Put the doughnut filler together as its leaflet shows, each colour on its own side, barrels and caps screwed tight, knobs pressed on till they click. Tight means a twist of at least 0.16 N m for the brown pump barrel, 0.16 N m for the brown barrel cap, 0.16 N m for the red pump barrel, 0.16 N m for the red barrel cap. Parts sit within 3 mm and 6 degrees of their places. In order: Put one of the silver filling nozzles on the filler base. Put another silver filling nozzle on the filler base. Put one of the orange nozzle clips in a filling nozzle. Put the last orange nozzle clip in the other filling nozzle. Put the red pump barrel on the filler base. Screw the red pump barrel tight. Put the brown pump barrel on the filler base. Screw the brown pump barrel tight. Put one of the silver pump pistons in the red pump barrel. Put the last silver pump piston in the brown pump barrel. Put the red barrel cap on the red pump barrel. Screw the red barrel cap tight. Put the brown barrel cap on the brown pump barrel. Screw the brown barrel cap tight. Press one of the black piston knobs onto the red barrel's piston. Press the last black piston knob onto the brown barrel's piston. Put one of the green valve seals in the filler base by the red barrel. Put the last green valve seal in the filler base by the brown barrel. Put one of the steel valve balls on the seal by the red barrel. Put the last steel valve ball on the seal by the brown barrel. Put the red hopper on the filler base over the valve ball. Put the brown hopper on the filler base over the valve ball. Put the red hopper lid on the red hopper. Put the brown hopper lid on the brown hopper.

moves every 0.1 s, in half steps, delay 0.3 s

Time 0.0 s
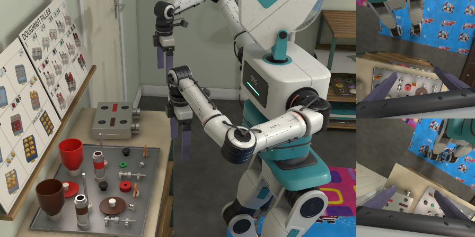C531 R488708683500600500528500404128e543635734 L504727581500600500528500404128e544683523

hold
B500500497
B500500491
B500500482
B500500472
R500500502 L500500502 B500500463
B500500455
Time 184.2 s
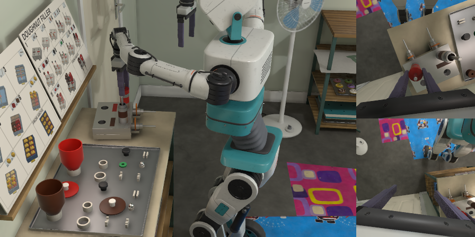C531 R511708773500600500463500407128e585635781 L442745714501600499465499406045e466677644

L502500500502602496500e499502494
L502500500502602496500
L502500500502602496500
L502500500502602496500e498504496
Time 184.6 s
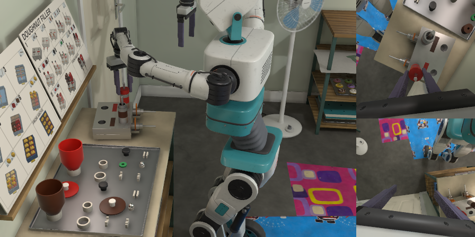C531 R511708773500600500463500407128e585636781 L442745714500600499409499458045e466678644

L502500500502602496500
L502500500500600496500
L502500500500600496500e502498504
L502500500500602496500
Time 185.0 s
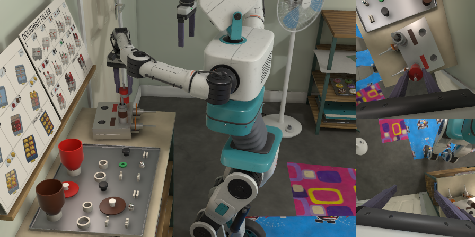C531 R511708773500600500463500407128e585635781 L442745714499600499406500535045e466678643

L502500500500602496500
L502500500500602496500
L502500500498602498500
L502500500500602500500e502496502
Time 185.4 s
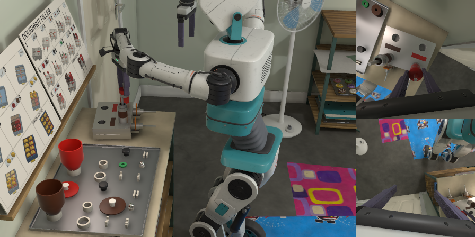C531 R511708773500600500463500407128e585635781 L442745714500600500467500595045e466679643

L502500500500602498500
L502500500500600500500
L502500500500594500514
L502500500500558498511
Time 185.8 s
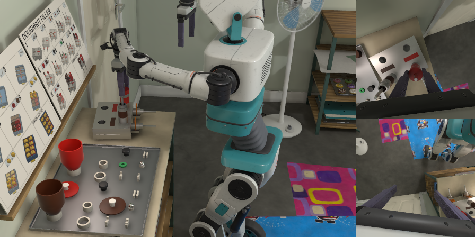C531 R511708773500600500463500407128e585636781 L442745714501600500544500590045e466679643

L502500500500520498500
hold
L498500500500492502500
L498500500500456502500e500490498
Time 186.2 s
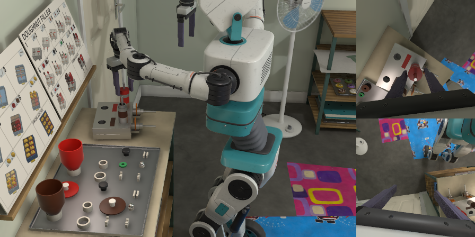C531 R511708773500600500463500407128e585636781 L442745714502600500579499561059e466680644

L498500500500418500500
L500500500500400500500
L500500498498398500500
L500500498498398500500
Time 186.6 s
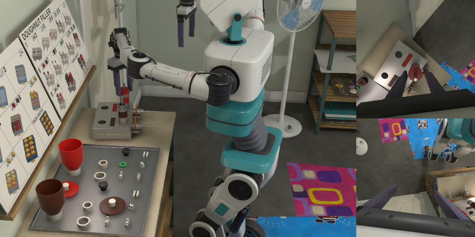C531 R511708773500600500463500407128e585636781 L442745714501600500563500578056e466680643

L500500500498398500500e502492502
L500500500498400502500
L500498500498400502500
L500500500500398500500
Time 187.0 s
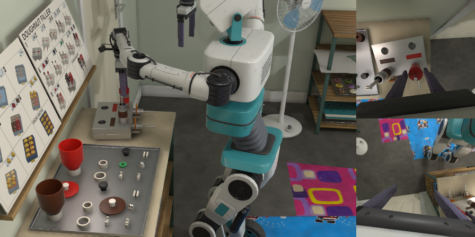C531 R511708773500600500463500407128e585636781 L442745714502600500489500599056e466680643

L500500500500398500500
L500500500498398500500e502490504
L500500500498400500500
L500500500498400502500
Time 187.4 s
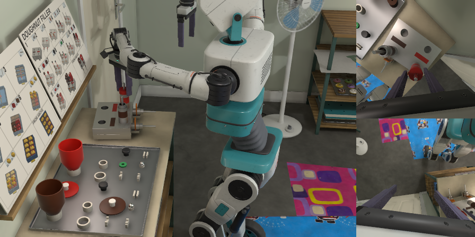C531 R511708773500600500463500407128e585636781 L442745714501600500416501555056e466679643

L500502500498398500500
L500500500500398500500
L500500500500400502500e498496498
L500500500498400500500
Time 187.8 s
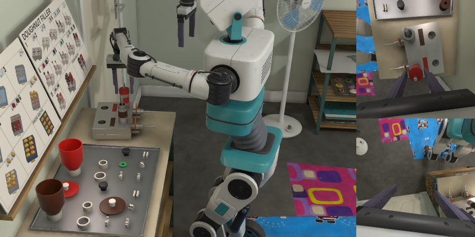C531 R511708773500600500463500407128e585635781 L442745714501600499402501479056e466678644

L500500500498398500500e504490502
L500500500500398500500
L500498500500400500500
L500498500498398500500
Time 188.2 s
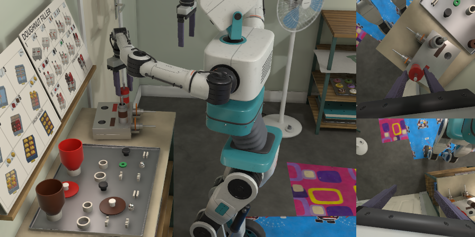C531 R511708773500600500463500407128e585635781 L442745714501600499437500422056e466678643

L500500500498398500500
L502502500500400502500e498492500
L500502500500406502500
L500498500500442500500
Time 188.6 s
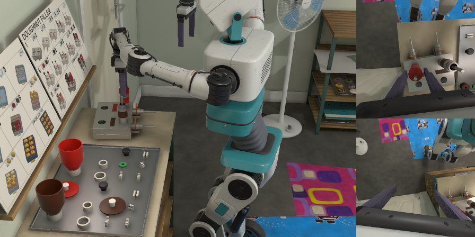C531 R511708773500600500463500407128e585636781 L442745714501600499511499401056e466677644

hold
L500500500500498500500
L500500500500500500460
L500500500500500500460
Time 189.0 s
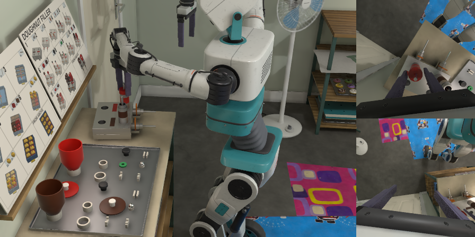C531 R511708773500600500463500407128e585635781 L442745714501600500561499421056e466676643

L500500500500500500460
L500500500500500500460
L500500500500500500490
L500500500500500500490
L500500500500500500490
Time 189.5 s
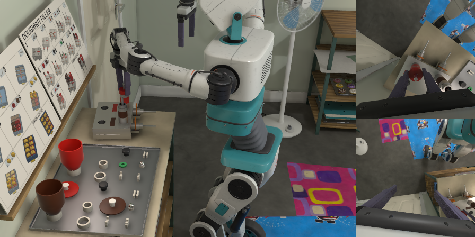C531 R511708773500600500463500407128e585635781 L442745714501600500562499421045e466676643

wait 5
L500500500500546500500
L500500500500592500500
L500500500502606498500e500498502
L500500500502608498500
L500500500502608500500
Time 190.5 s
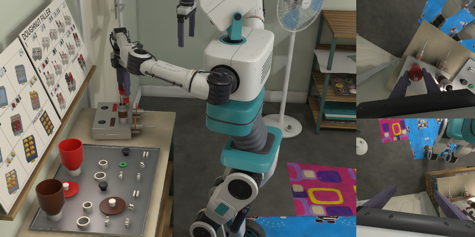C531 R511708773500600500463500407128e585635781 L442745714501600499549499413044e466677643

L500500500502608500500
L500500500502608498500
L500500502502606498500e500500498
L500500502502606498500
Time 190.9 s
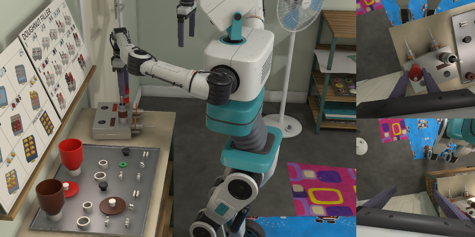C531 R511708773500600500463500407128e585635781 L442745714501600499460499408044e466678644

L500500502504608498500
L502500502504608496500e496504496
L502500502502608496500
L502500502502608496500
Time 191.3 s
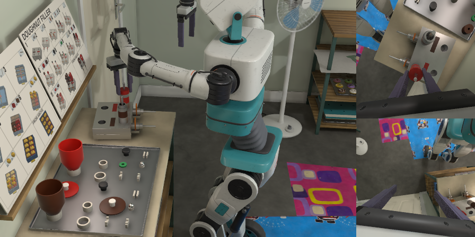C531 R511708773500600500463500407128e585635781 L442745714500600498409500458044e466678644

L502500502502606496500e500500502
L502500500500606496500
L502500500500600496500
L502500500500562496500
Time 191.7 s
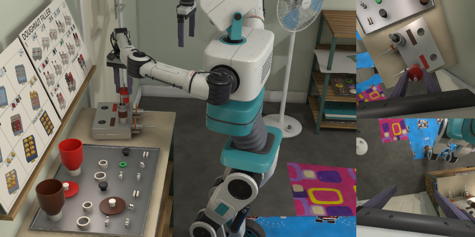C531 R511708773500600500463500407128e585635781 L442745714500600499408500539044e466679643

hold
L502500500498504498500
hold
hold
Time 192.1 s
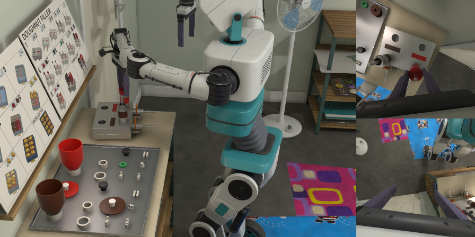C531 R511708773500600500463500407128e585636781 L442745714500600500453500588044e466679643

L502500500498520498500
L502500500498540498500
L502500500498548498500
L502500500498550498500e504494504
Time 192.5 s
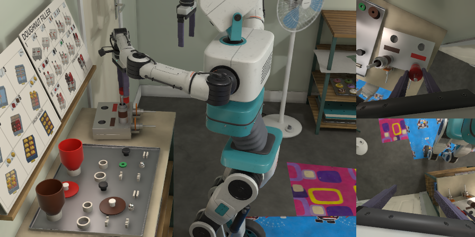C531 R511708773500600500463500407128e585636781 L442745714500600500456500590044e466680643

L502500500498550498500
L500500500500484500500
hold
hold
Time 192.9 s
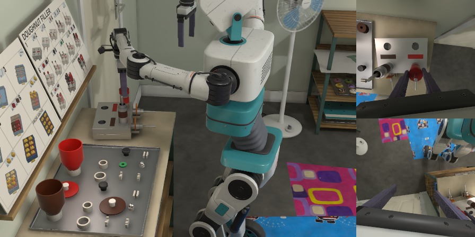C531 R511708773500600500463500407128e585636781 L442745714500600500487500599044e466679643

hold
hold
L500500500500518500500
L500500500500536500500
L500500500500544500500
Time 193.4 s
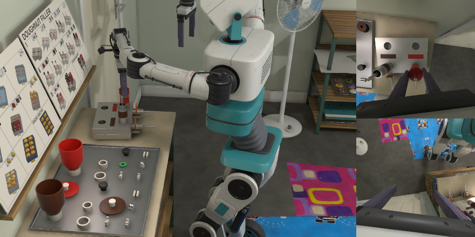C531 R511708773500600500463500407128e585635781 L442745714501600500481500598044e466679643

L500500500500544500500
L500500500500534500500
L500500500500522500500
L500500500500516500500
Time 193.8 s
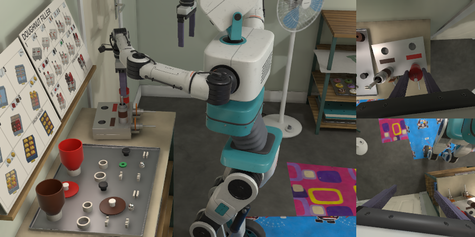C531 R511708773500600500463500407128e585635781 L442745714501600500502500600044e466680643

L500500500500516500500
L500500500500516500500
L500500500500516500500
L500500500500528500490
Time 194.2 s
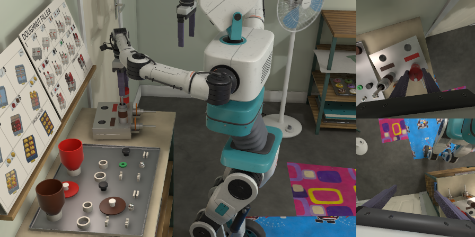C531 R511708773500600500463500407128e585635781 L442745714501600500521500598043e466680643

L500500500500498500500
hold
hold
hold
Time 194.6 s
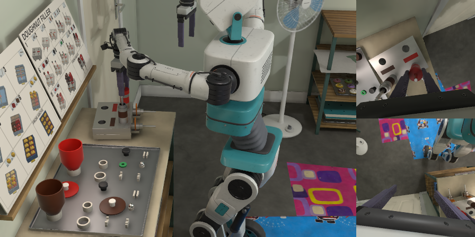C531 R511708773500600500463500407128e585635781 L441745714501600500533500594043e466681643

hold
L500500500500498500518
hold
hold
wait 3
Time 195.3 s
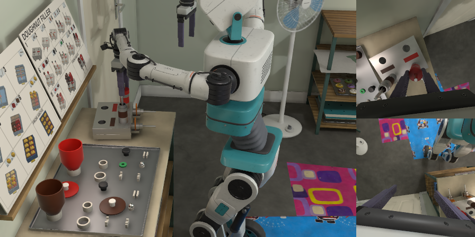C531 R511708773500600500463500407128e585635781 L442745714501600500527500596050e466681643

hold
L498500500
hold
hold
L500470500
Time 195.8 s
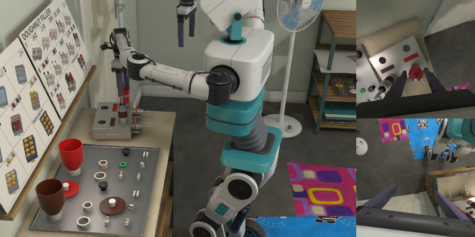C531 R511708773500600500463500407128e585635781 L442745714501600500526500596060e466681643

L500440500500500500493
L500424498
L499418492498498502500
L492406479497492506500e507440493
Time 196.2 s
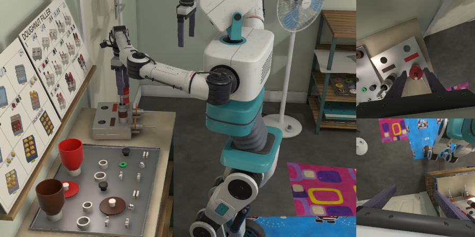C531 R511708773500600500463500407128e585635781 L441741714501600500526500596060e466680643

L487396467497488508500
L486392459495486510500
L484394456495486510500
L483400448495484514500
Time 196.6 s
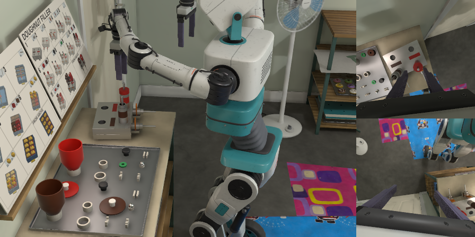C531 R511708773500600500463500407128e585635781 L440721711497600499522502597053e467669643

L482418436495480516500e506440458
L485482426495480516500e490464429
L491550423495480516500e472504411
L495588427497482514500e468526415
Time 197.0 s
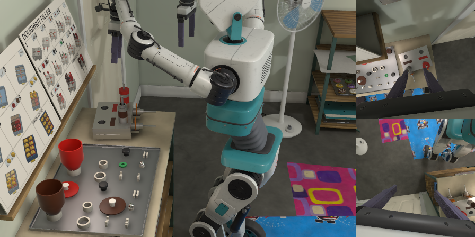C531 R511708773500600500463500407128e585636781 L437698700488599495510506599053e469657638

L498596438499486512500
L501600442497486510500
L501600442497486510500
L501600442499488512500
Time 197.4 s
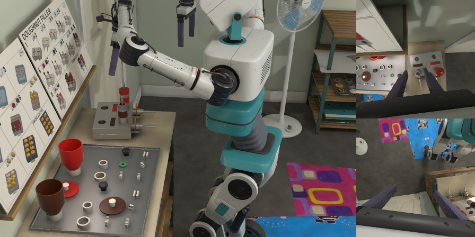C531 R511708773500600500463500407128e585635781 L434709683477597490494509599053e464655620

L500598440499486512500e492534453
L500598440497486510500
L499598442497488510500
L497598442499486512500
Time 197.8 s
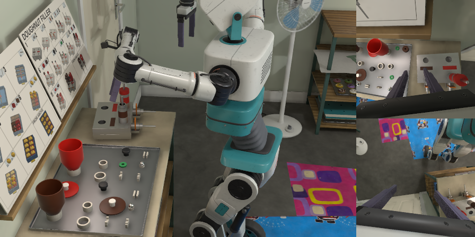C531 R511708773500600500463500407128e585636781 L435732670470594486483509598053e460664606

L491596443499486514500e497554470
L467588447499486514500
L440576454501484514500
L413552468501484516500
